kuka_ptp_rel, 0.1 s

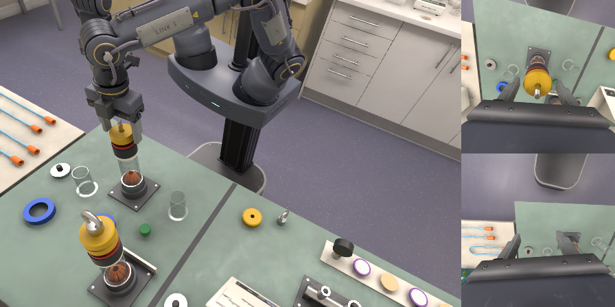R joints -26 27 -12 101 -16 59 8, 443 -130 242, -1 0 -100, -29 96 0, 74. L joints -21 46 -3 69 -17 72 42, 557 71 252, 0 0 -100, -28 96 0, 75. Torso joints 571. Camera 824 531 762, -58 -34 -74, -61 78 12

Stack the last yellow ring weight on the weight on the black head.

R: PTP_REL {A1 -0.02, A2 -0.03, A3 0.00, A4 0.05, A5 -0.01, A6 -0.01, A7 0.03}
L: PTP_REL {A1 -0.69, A2 -2.06, A3 0.00, A4 1.84, A5 0.02, A6 0.40, A7 0.51}
